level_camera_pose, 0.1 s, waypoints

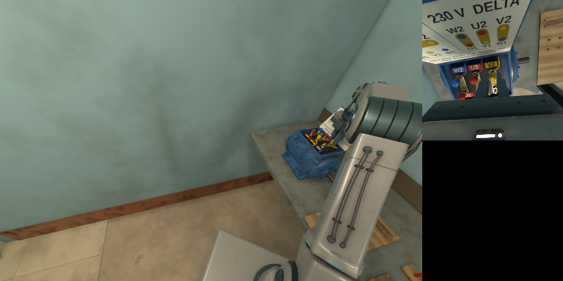R 546 528 504, 1 100 0, 16 0 -99, 14. Base. Camera 750, 0 73 69, 100 0 0
R636632376501600500516500401014 B500500500

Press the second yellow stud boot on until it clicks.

R636632376501600500516500401021
